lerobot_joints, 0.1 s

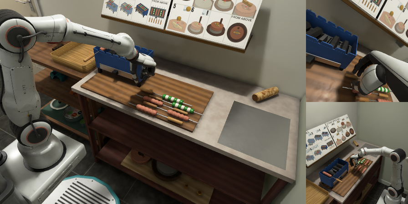R joints 19 4 115 2 30 -17, 614 -146 982, 0 6 -100, 96 -28 -2, 24, tips 21 43 176, 34 89 178, 9 90 178, -14 57 94, -30 55 84. Torso joints 470. Base. Camera -221 -645 1678, 67 33 -66, 47 -88 3
{"j1.pos": 19.0, "j2.pos": 4.5, "j3.pos": 114.6, "j4.pos": 2.2, "j5.pos": 29.5, "j6.pos": -16.9, "grip.pos": 18, "thumb_x.pos": 20.7, "thumb_y.pos": 43.5, "thumb_z.pos": 176.3, "index_x.pos": 34.0, "index_y.pos": 88.8, "index_z.pos": 177.8, "middle_x.pos": 8.9, "middle_y.pos": 89.6, "middle_z.pos": 177.6, "ring_x.pos": -13.9, "ring_y.pos": 56.6, "ring_z.pos": 94.1, "little_x.pos": -29.9, "little_y.pos": 55.5, "little_z.pos": 84.2, "t1.pos": 469.9, "forward.pos": 0.0, "left.pos": 0.0, "turn_left.pos": 0.0}

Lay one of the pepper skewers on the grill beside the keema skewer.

{"j1.pos": 22.1, "j2.pos": 9.0, "j3.pos": 113.1, "j4.pos": 18.9, "j5.pos": 26.3, "j6.pos": -40.0, "grip.pos": 18, "thumb_x.pos": 20.8, "thumb_y.pos": 42.9, "thumb_z.pos": 176.6, "index_x.pos": 34.0, "index_y.pos": 89.0, "index_z.pos": 177.8, "middle_x.pos": 8.9, "middle_y.pos": 89.6, "middle_z.pos": 177.6, "ring_x.pos": -14.0, "ring_y.pos": 56.6, "ring_z.pos": 94.2, "little_x.pos": -30.0, "little_y.pos": 55.6, "little_z.pos": 83.8, "t1.pos": 469.9, "forward.pos": 0.0, "left.pos": -0.1, "turn_left.pos": 0.0}
